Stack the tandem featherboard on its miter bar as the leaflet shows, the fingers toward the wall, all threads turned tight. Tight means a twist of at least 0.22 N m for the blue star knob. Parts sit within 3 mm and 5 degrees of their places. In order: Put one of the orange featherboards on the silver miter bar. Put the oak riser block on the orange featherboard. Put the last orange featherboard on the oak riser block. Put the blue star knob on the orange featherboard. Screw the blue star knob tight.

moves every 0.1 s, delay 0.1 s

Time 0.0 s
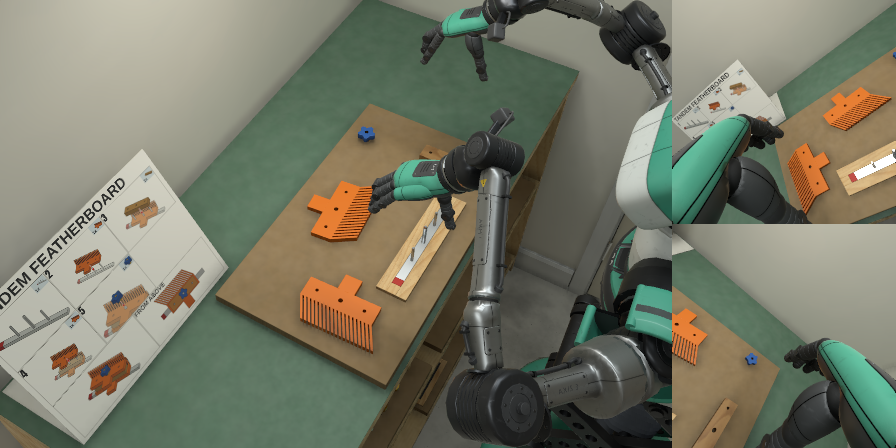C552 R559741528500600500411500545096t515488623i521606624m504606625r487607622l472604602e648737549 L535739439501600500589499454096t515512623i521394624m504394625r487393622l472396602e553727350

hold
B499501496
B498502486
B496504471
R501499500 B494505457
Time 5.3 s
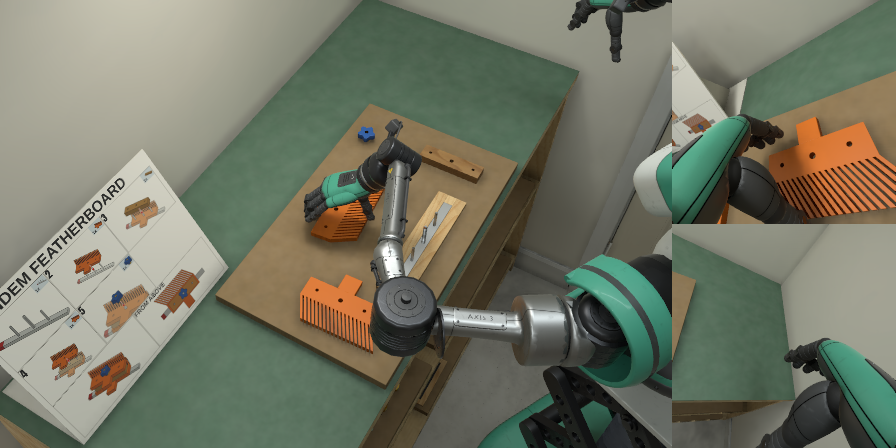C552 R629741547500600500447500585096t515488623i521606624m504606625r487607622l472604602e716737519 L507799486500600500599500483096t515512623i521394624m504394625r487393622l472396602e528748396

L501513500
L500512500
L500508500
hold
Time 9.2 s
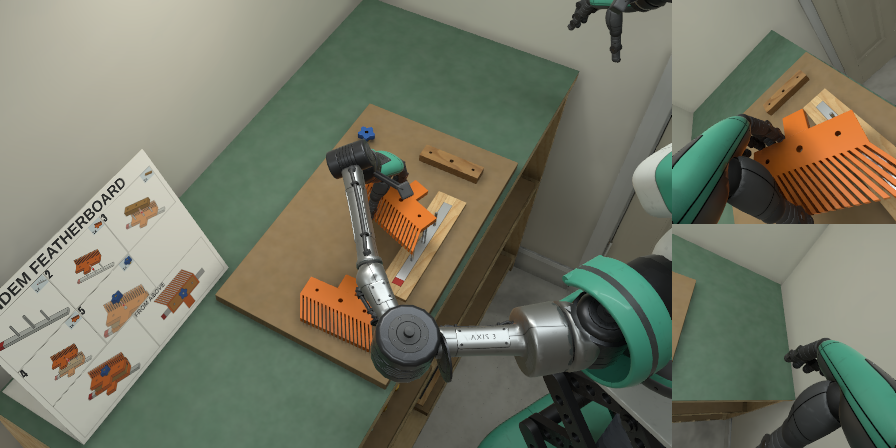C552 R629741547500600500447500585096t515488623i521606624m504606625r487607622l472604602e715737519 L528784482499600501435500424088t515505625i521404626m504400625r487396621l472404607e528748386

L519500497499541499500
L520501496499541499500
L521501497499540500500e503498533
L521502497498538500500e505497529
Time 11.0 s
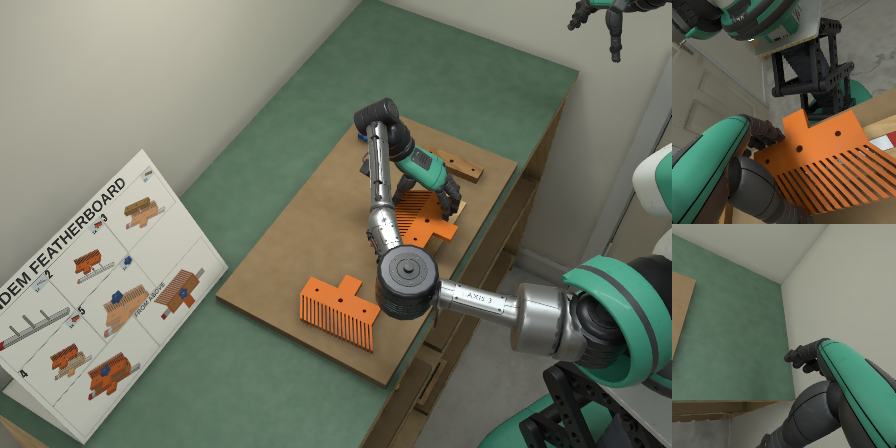C552 R629741547500600500447500585096t515488623i521606624m504606625r487607622l472604602e716737519 L545789480500600497405501531088t515505625i521404626m504400625r487396621l472404607e530749412

L500505500
L500505500
L500505500
L500505500
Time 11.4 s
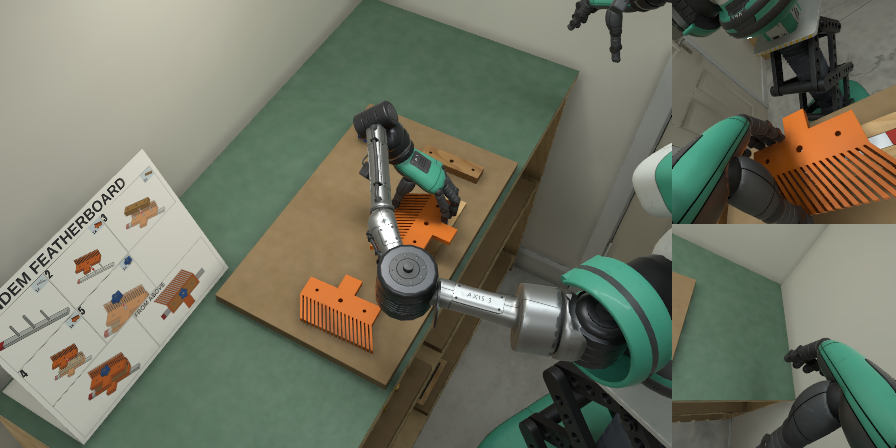C552 R629741547500600500447500585096t515488623i521606624m504606625r487607622l472604602e716737519 L545791480500600496405501531088t515505625i521404626m504400625r487396621l472404607e530750412

L500505499
L501505499
L501505500
L500505500
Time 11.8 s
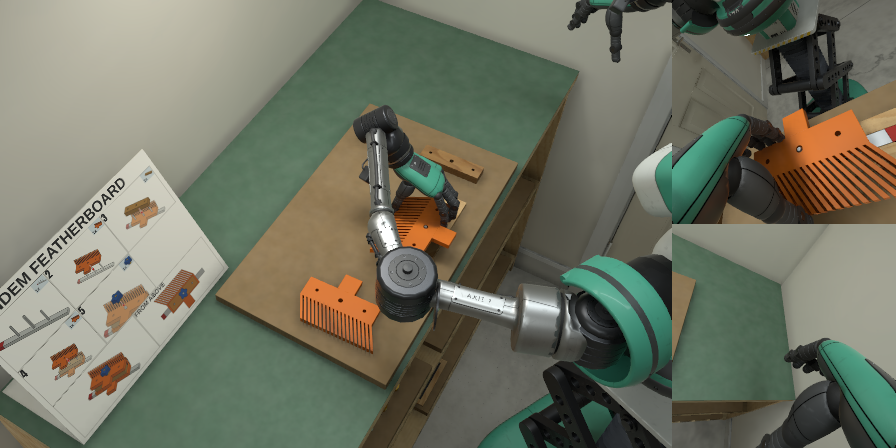C552 R629741547500600500447500585096t515488623i521606624m504606625r487607622l472604602e716737519 L545794480500600496405501531088t515505625i521404626m504400625r487396621l472404607e530751412

L500505500t500469502r500506501
L500505500
L501504500
L501505499
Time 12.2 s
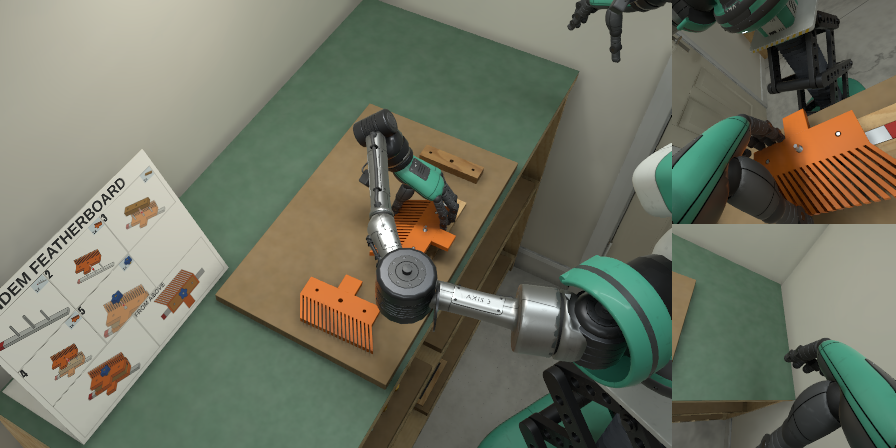C552 R629741547500600500447500585096t515488623i521606624m504606625r487607622l472604602e716737519 L545796480500600496405501531088t515505625i521404626m504400625r487396621l472404607e530752412

L500505499
L500505500
L500504500
L500505500
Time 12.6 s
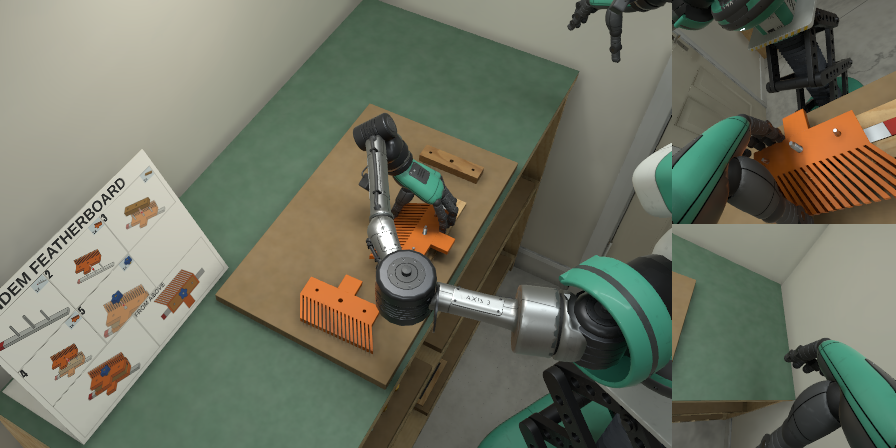C552 R629741547500600500447500585096t515488623i521606624m504606625r487607622l472604602e716737519 L545799480500600496405501531088t515505625i521404626m504400625r487397621l472404607e530753411

L500505499
L500505500
L500505500
L501505500
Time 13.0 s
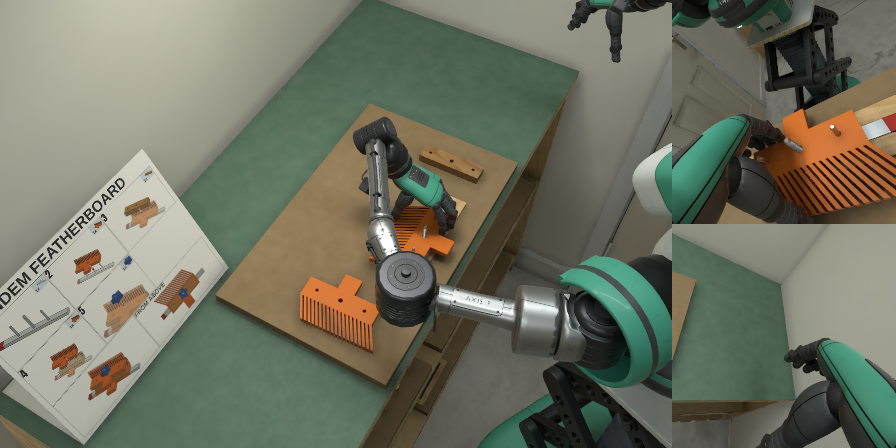C552 R629741547500600500447500585096t515488623i521606624m504606625r487607622l472604602e716737519 L545801480500600496405501531088t515505625i521404626m504400625r487397621l472404607e530754411

L501505499e500498500
L500504499
hold
L500501500
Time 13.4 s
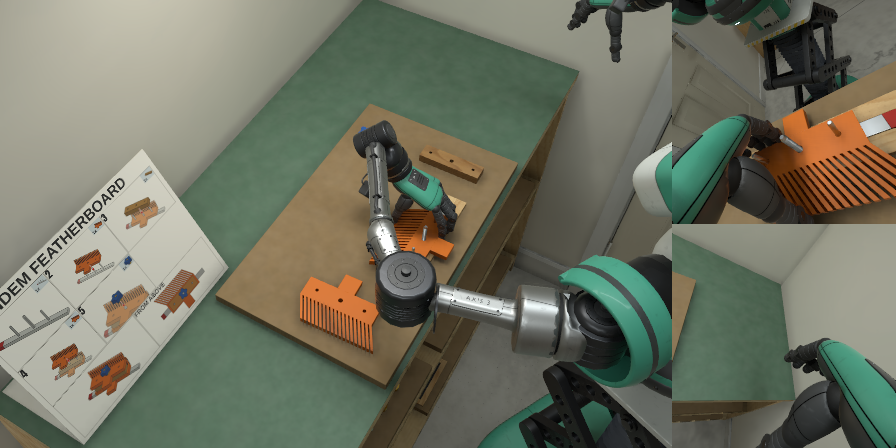C552 R629741547500600500447500585096t515488623i521606624m504606625r487607622l472604602e716737519 L545803480500600497405501531088t515505625i521404626m504400625r487397621l472404607e530753411

L500499500
R500499500
hold
hold
hold
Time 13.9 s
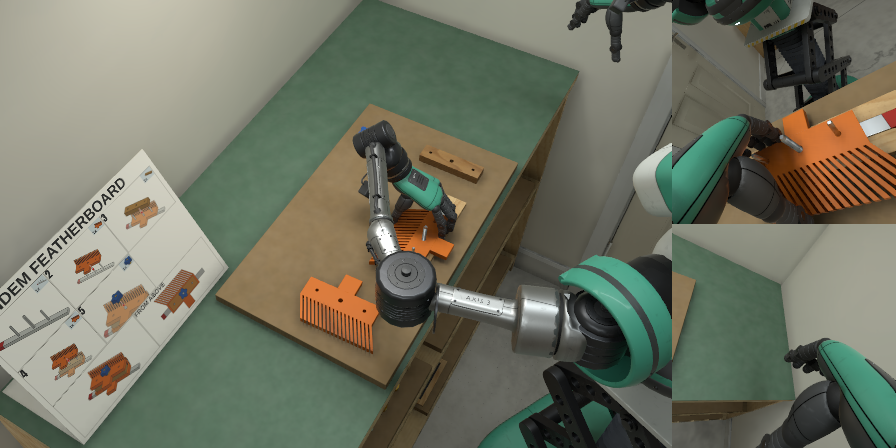C552 R630741547500600500447500585096t515488623i521606624m504606625r487607622l472604602e716737519 L545803480500600496405501531088t515505625i521404626m504400625r487397621l472404607e530753411

hold
Lt499483502i500508501m501505500r500503501
L501499500t500498500i500501500m500501500r500501500
L501498500t500501500i500499500m500499500r500499500l500499500
L500496500t500501500i500498500m500498500r500498500l500498499
L500488500t500501500i500498500m500498500r500497500
L500480500i500498500m500497500l500497498
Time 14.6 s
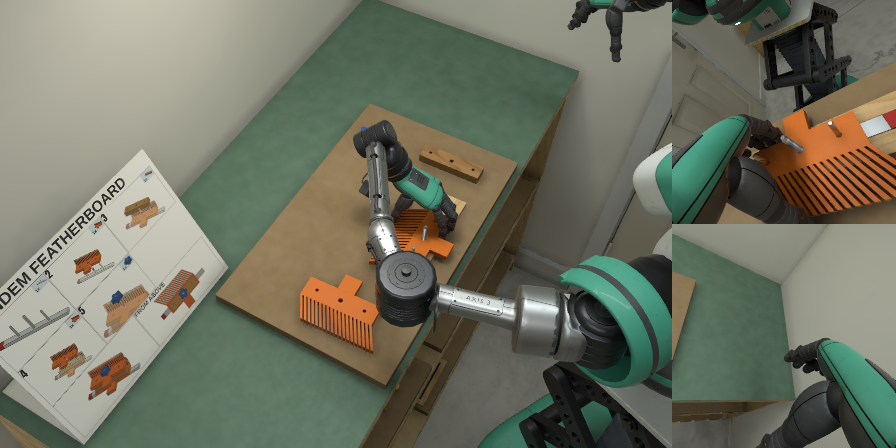C552 R629741547500600500447500585096t515488623i521606624m504606625r487607622l472604602e716737519 L545803480500600496405501531093t515508624i521403626m504399625r487395621l472404607e530753411

L501472500t500503499i500494499m500495500l500493496
L501469500t500503499i500494499
L500479499t500503499m500498500
L500492499i500498499l499494497
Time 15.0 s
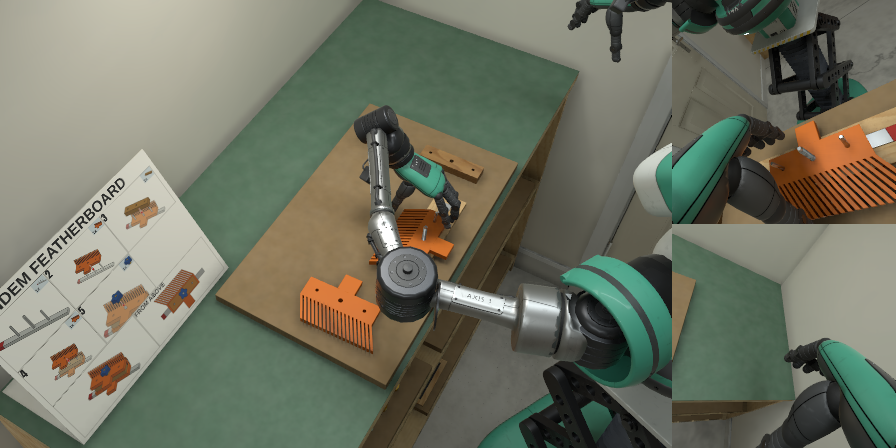C552 R629741547500600500447500585096t515488623i521606624m504606625r487607622l472604602e716737519 L545792480500600497405501531096t515510624i521396625m504394625r487393621l473401605e530750412

hold
Lt500501500
Li500497499
hold
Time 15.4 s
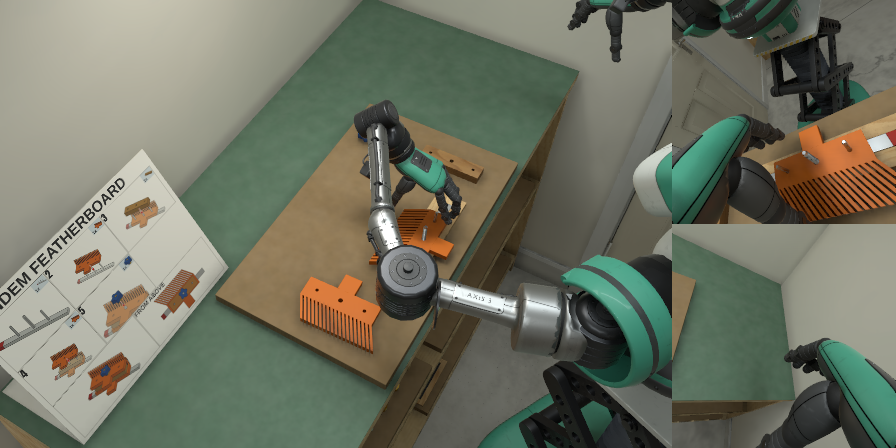C552 R629741547500600500447500585096t515488623i521606624m504606625r487607622l472604602e716737519 L545790480500600496405501531096t515512623i521398625m504394625r487393621l472396602e530750412

hold
hold
hold
R508505498500501500500 L502491505t500495501i500506500m500506500r500506500l500504502
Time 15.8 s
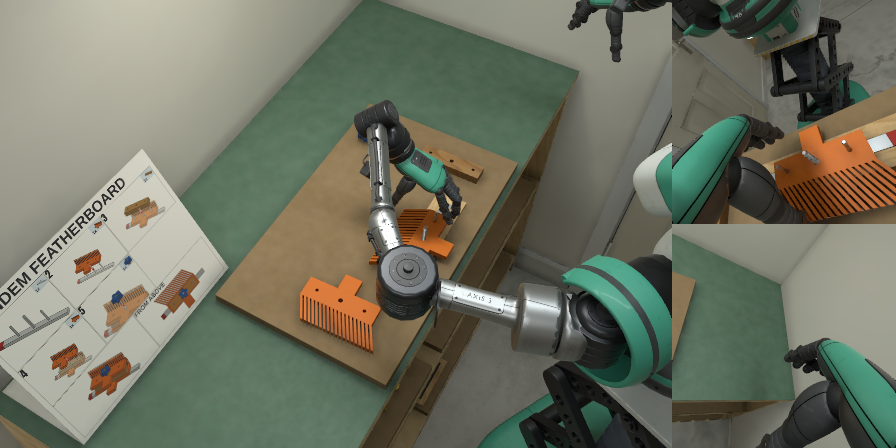C552 R629741547500600500447500585096t515488623i521606624m504606625r487607622l472604602e716737519 L545790480500600496405501531096t515512623i521396625m504394625r487393621l472395602e530750412

R518511496500503500500 L506482512500497500500t500489501i500511500m500512500r500512500l501508504
R529517495500506500500 L513482527501487500500t500488501i500513500m500513500r500512500l500508504e505490516
R535520494500509500500 L519489541501476500500t500487500i500512500m500513500r500512500e507492518
R535522493500510500500 L521495547501467500500t500488500i500513500m500512500r500513500l500506503e506496516
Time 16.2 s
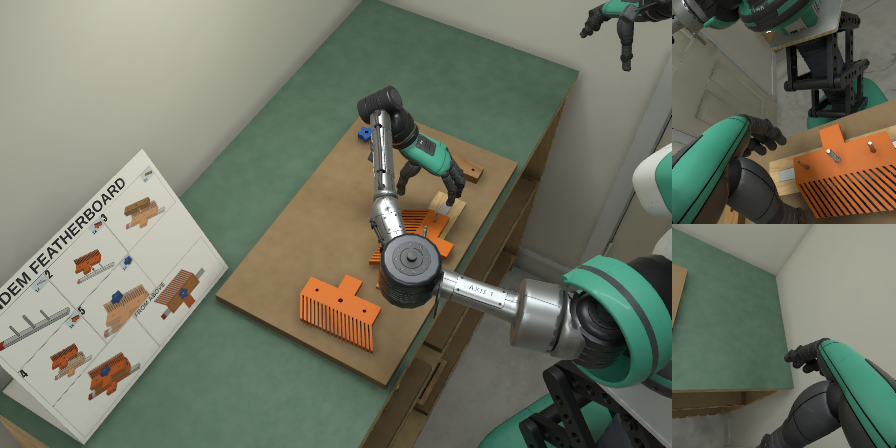C552 R638746546500600501453499588096t515488623i521606624m504606625r487607622l472604602e722740517 L549785488500600497402501519079t515501624i521408625m504406625r487405621l472403606e532747416

R530521494499509500500 L521498546501462500500t500488500i500506500m500512500r500512500l501509503e504498509
R521520495499506499500 L519500543502460500500t500494500i500505500m500505500r500505500l501511502e501499503
R512515497500503499500 L519501542502461501500t500496500i500503500m500504500r500504500l500507501e501497501
R506509499 L519506542502461501500t500498500m500501500l500505500e502497504
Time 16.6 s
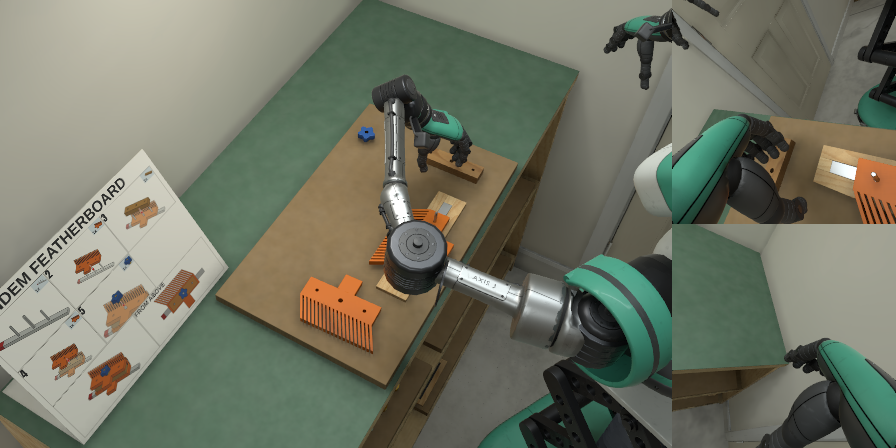C552 R649755544500600501463499593096t515488623i521606624m504606625r487607622l472604602e735744511 L557784507501600498406500466056t515489624i521418625m504418625r487417621l473415609e534746421

R502503500499501500500 L518511542502461501500t500488499i500507500m500504500e503497505
L516522535502464500500t500499500i500501500m500501500e502499504
L512531526502470500500t500501500i500499500
L507531515502478501500
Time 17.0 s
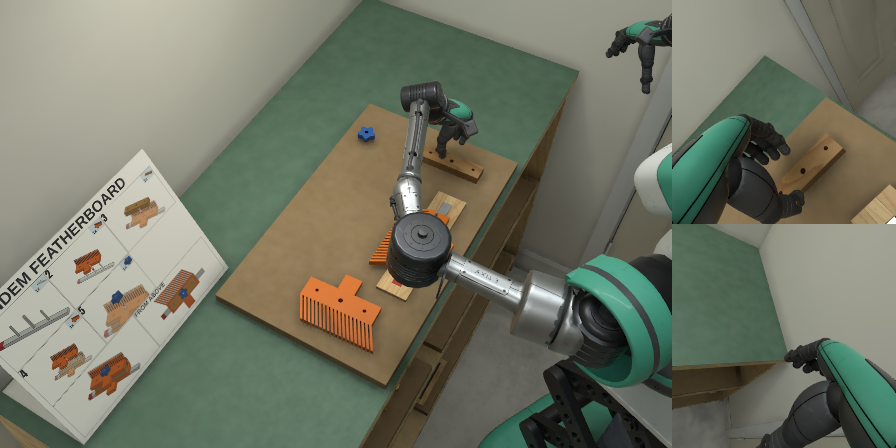C552 R650757544500600500464500593096t515488623i521606624m504606625r487607622l472604602e736744510 L564791523501600498435499424047t515483624i521422625m504421625r487420621l473418609e535745424

L503524506502486501500
L501514501
hold
hold
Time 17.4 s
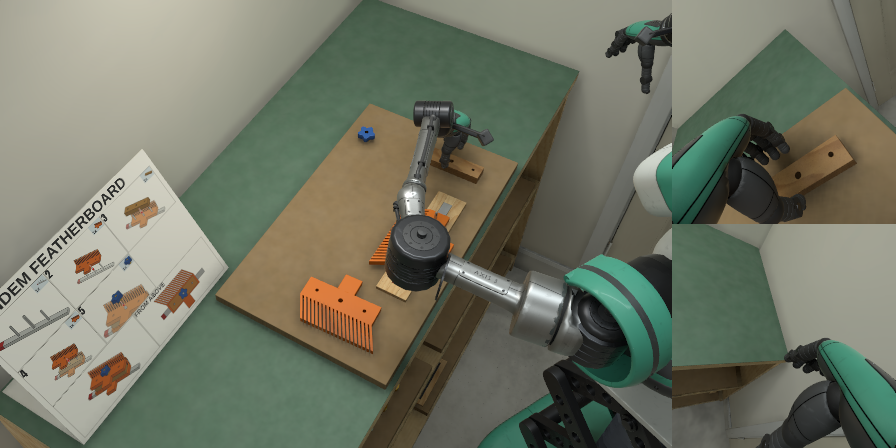C552 R650756544500600500464500593096t515488623i521606624m504606625r487607622l472604602e736744510 L565799525500600500449500414051t515486624i521420625m504420625r487420621l473418609e535746424

hold
L500507499500499500500
L500513498
L500515498500499501500
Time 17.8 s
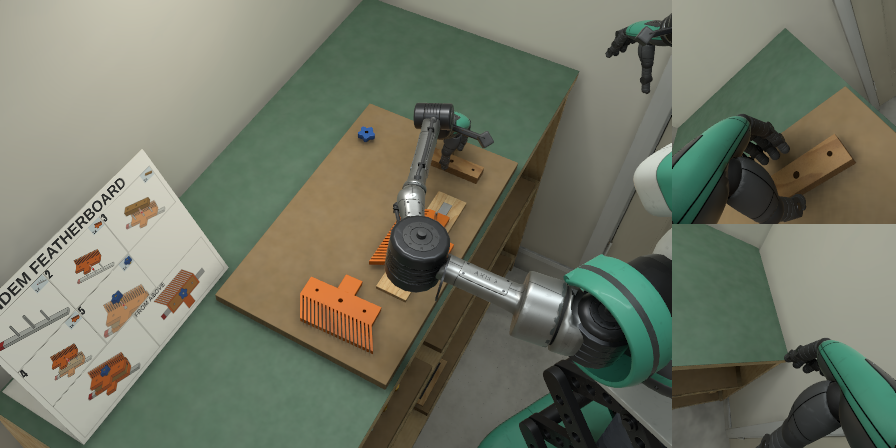C552 R650756544500600500464500593096t515488623i521606624m504606625r487607622l472604602e736744510 L566801525500600500450500413051t515486624i521420625m504420625r487420621l473418609e535747424

L500511499
L500506499
hold
L500500500
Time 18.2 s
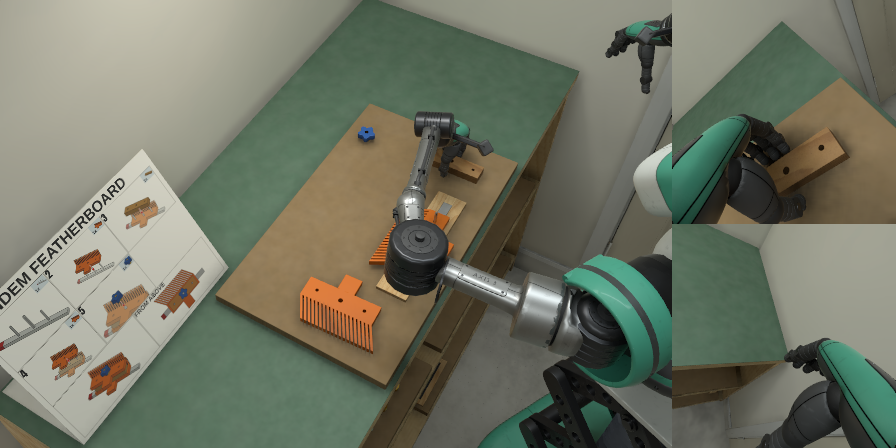C552 R650756544500600500464500593096t515488623i521606624m504606625r487607622l472604602e736744510 L565805525499600500450500413051t515486624i521420625m504420625r487420621l473418609e535749423

hold
Lt500497500i500503500m500503500r500503500l500502500
Lt500495500i500505500m500505500r500505500l500504500
Lr500505500l500504500
Lt500496500i500505500m500505500r500505500l500504500
Lt500496500i500504500m500505500r500505500l500504500
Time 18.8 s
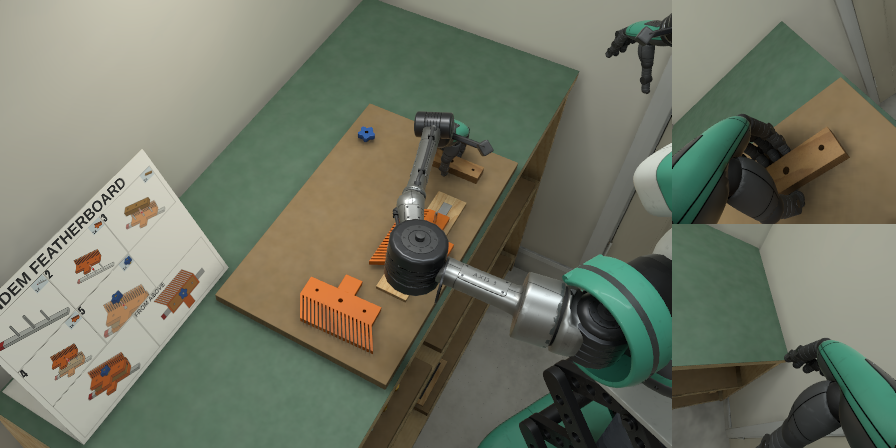C552 R650756544500600500464500593096t515488623i521606624m504606625r487607622l472604602e736744510 L566805525499600500450500413043t515482624i521425625m504424625r487424621l473421609e535749423

Li500504500m500505500r500505500l500504500
Lt500496500i500504500m500505500r500505500l500504500
Lt500496500i500504500m500505500r500505500l500504500
Lt500501500i500505500m500499500r500505500l500505500
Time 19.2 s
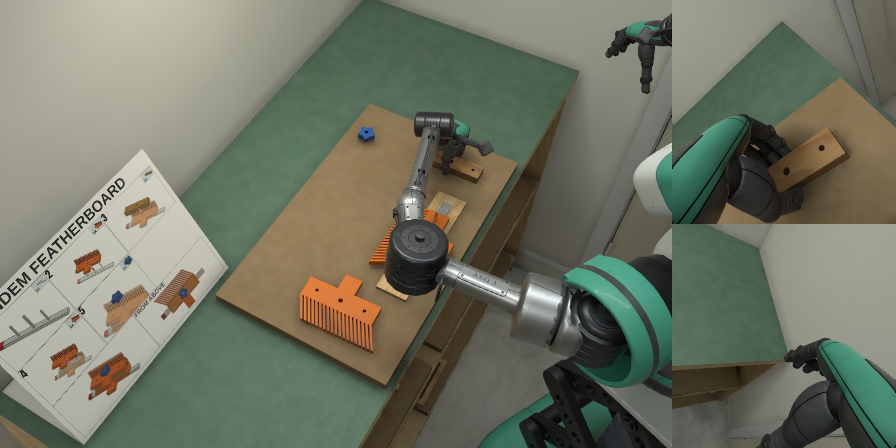C552 R650756544500600500464500593096t515488623i521606624m504606625r487607622l472604602e736744510 L566805525499600500450500413035t515479624i521429625m504430625r487430622l473426609e535749423

Lt500495499i500502500m500501500r500501500l500506500
Lt500486497i500505499m500502499r500501500
Lt501477494i500508497m500506498r500502499
L500498500t501478494i500509497
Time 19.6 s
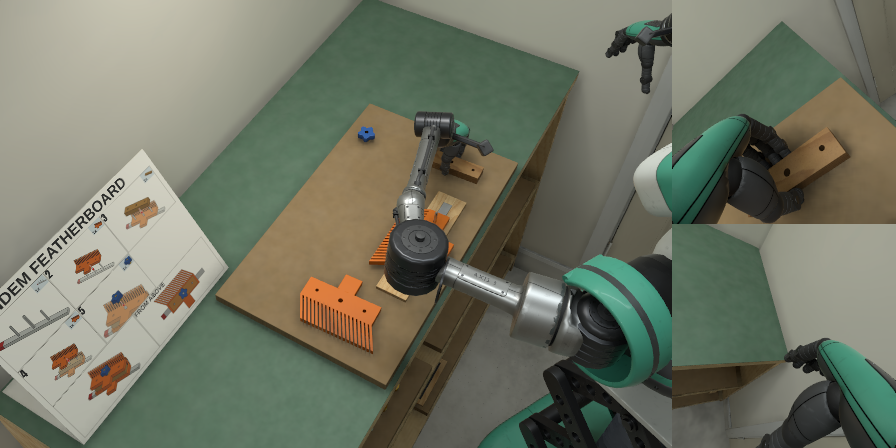C552 R650756544500600500464500593096t515488623i521606624m504606625r487607622l472604602e736744510 L565805525499600500450500413033t516478624i521431626m504431625r487432622l473433609e535749423

L500487500t501478494i499512497m501507498r501504499l500501500
L500473498500502500500r501503499e500487499
L498460492500509500500l500501500e499485496
L494455483500519500500i500512497e498489494
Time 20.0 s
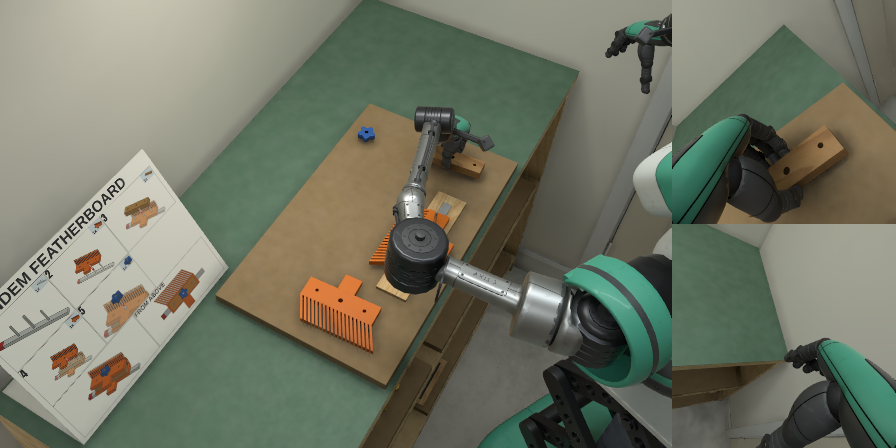C552 R650757544500600500464500593096t515488623i521606624m504606625r487607622l472604602e736744510 L565800525499600500450500414031t516477624i521431625m504431625r487432622l473434609e535746423

L490462471500529500500
L486476461500536500500
L484490457499540500500
L485497457498541499500
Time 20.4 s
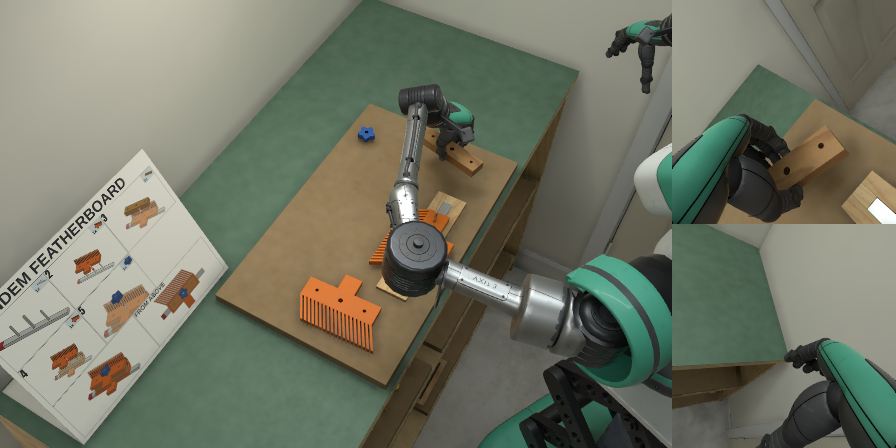C552 R650756544500600500464500593096t515488623i521606624m504606625r487607622l472604602e736744510 L562785514499600501422500438031t516477624i521431625m504431625r488432621l473434609e533745418

L486499458498541500500e499503498
L486500459499541500500e499500497
L485500458499541500500e499500497
L485501456498540500500e498501495
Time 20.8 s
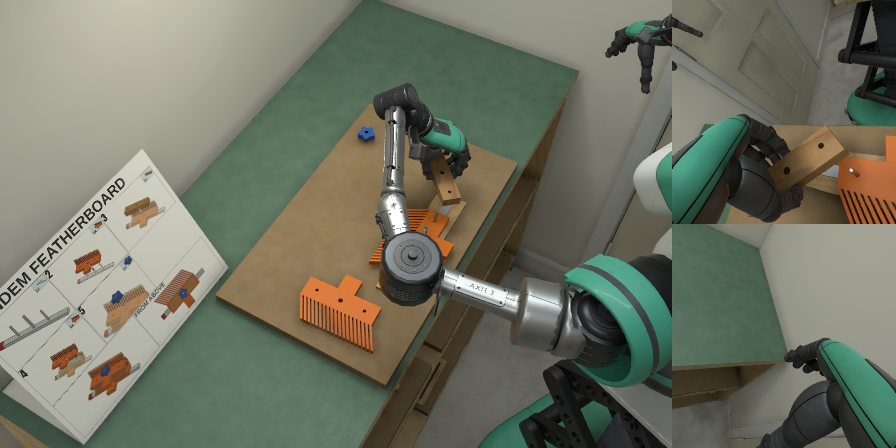C552 R650756544500600500464500593096t515488623i521606624m504606625r487607622l472604602e736744510 L555784497499600501400500492031t516477624i521431625m504431625r488432621l473434609e532746416

L485501456498537500500e497501490
L485504458499532500500e496502485
L488507466499524501500
L492508477499515501500
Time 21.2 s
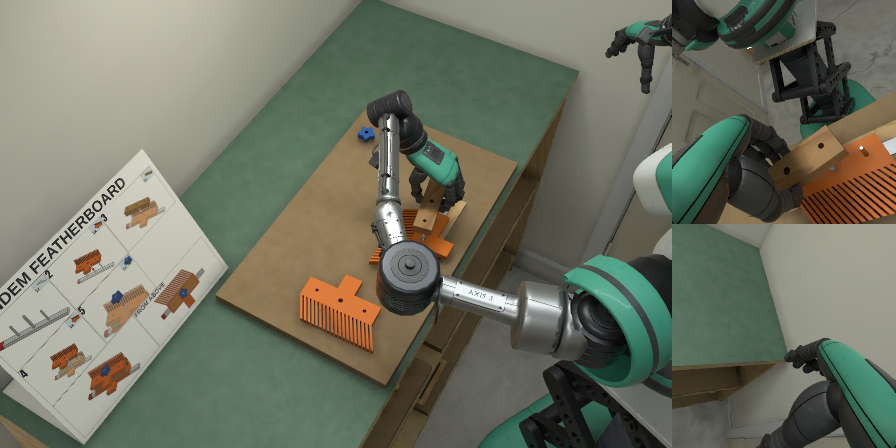C552 R650756544500600500464500593096t515488623i521606624m504606625r487607622l472604602e736744510 L549785479500600501410500543031t516477624i521431625m504431625r488432621l473434609e530747411

L496507488498507500500
hold
hold
hold
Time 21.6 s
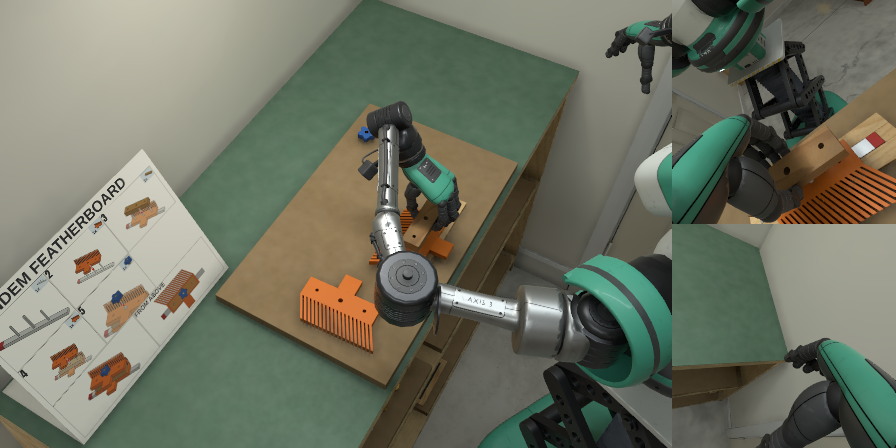C552 R650757544500600500464500593096t515488623i521606624m504606625r487607622l472604602e736744510 L547788473500600500416500555031t516477624i521431625m504431625r488432621l473434609e530748408

Lt499479494
L501500500500501500500
L502501501499501499500
L502503501
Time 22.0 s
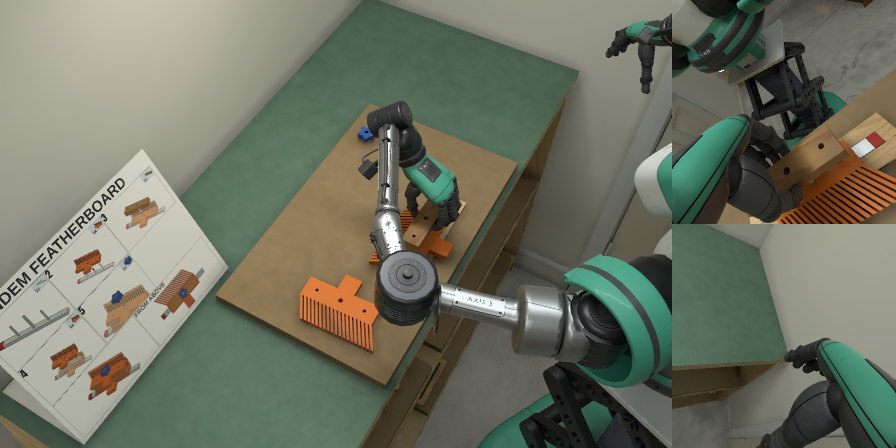C552 R650756544500600500464500593096t515488623i521606624m504606625r487607622l472604602e736744510 L547788473500600500417500555031t516477624i521431625m504431625r488432621l473434609e530748408

L501505500
L500506499
L500506499
L500505500
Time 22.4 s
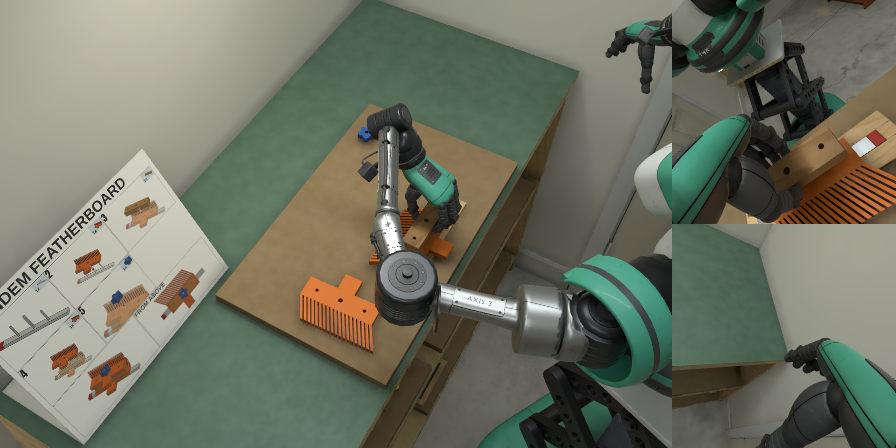C552 R650756544500600500464500593096t515488623i521606624m504606625r487607622l472604602e736744510 L547790473501600499417501555031t516477624i521431625m504431625r488432621l473434609e530749409

L500505500
L500505500
L500506499
L500506499
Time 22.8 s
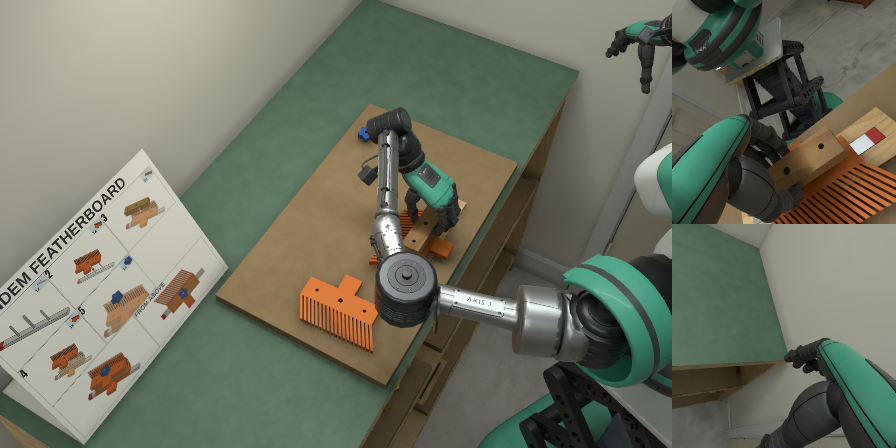C552 R650756544500600500464500593096t515488623i521606624m504606625r487607622l472604602e736744510 L547792473501600499417501555031t516477624i521431625m504431625r488432621l473434609e530750409

L500505500
L500505500
L500506500
L500506500
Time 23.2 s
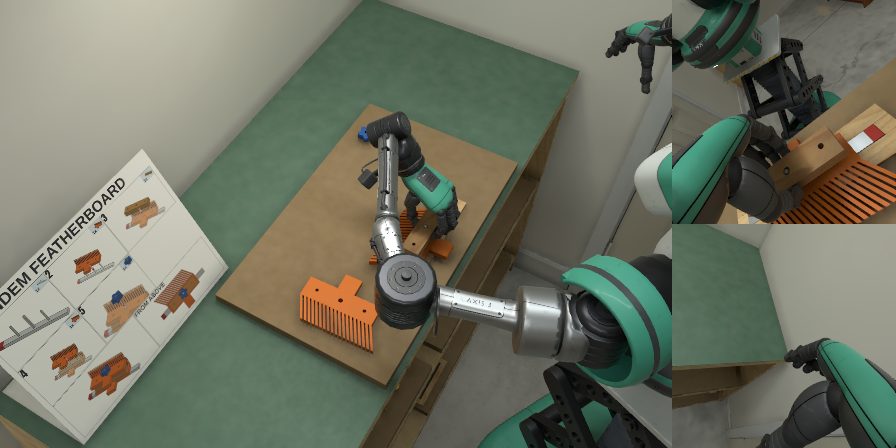C552 R650756544500600500464500593096t515488623i521606624m504606625r487607622l472604602e736744510 L547795473501600499417501555031t516477624i521431625m504431625r488432621l473434609e530751409

L500505500
L500505500
L500505499
L500505499
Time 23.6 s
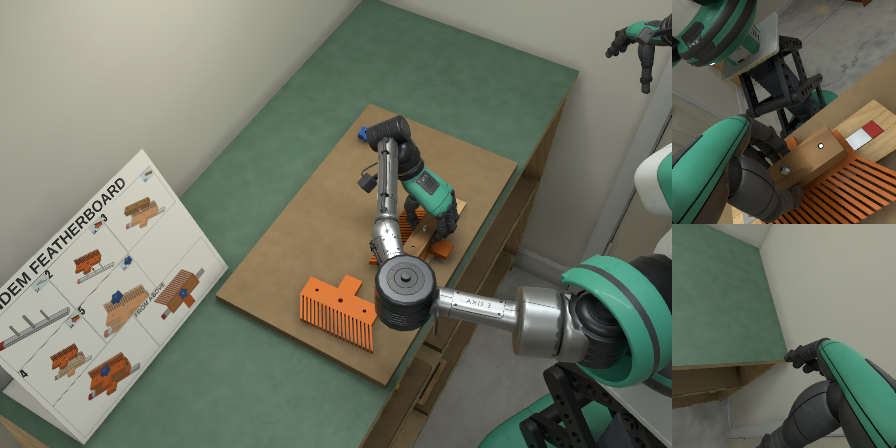C552 R650756544500600500464500593096t515488623i521606624m504606625r487607622l472604602e736744510 L547797473501600499417501555031t516477624i521431625m504431625r488432621l473434609e530752409

L500506500
L500506500
hold
hold
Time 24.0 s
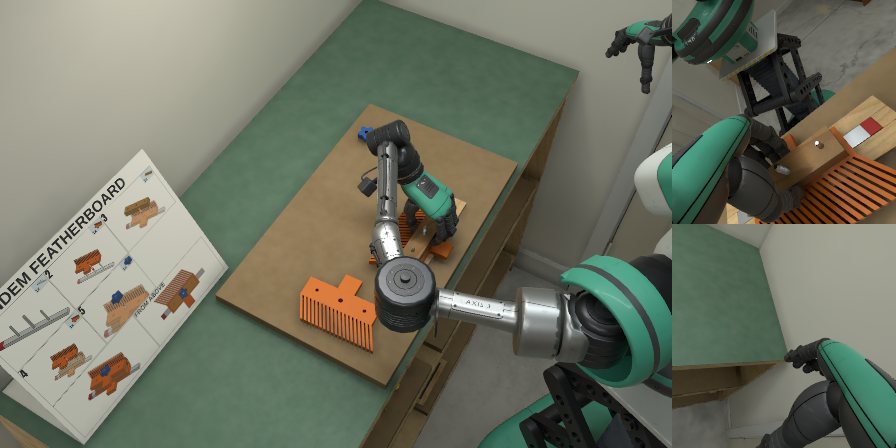C552 R650756544500600500464500593096t515488623i521606624m504606625r487607622l472604602e736744510 L547800473501600499417501555031t516477624i521431625m504431625r488432621l473434609e530753408

Lt500484497i500509498m500505499r500502500
L500499500t500495499i500503499m500502499r500501500
Lt500501500i500499500m500499500r500499500l500499500
L500497500t500501500l500498500
L499488499t500501500i500498500m500498500r500498500l500497500
L495478496500498500500t500502500i500498500m500497500r500497500l500497500e498489495
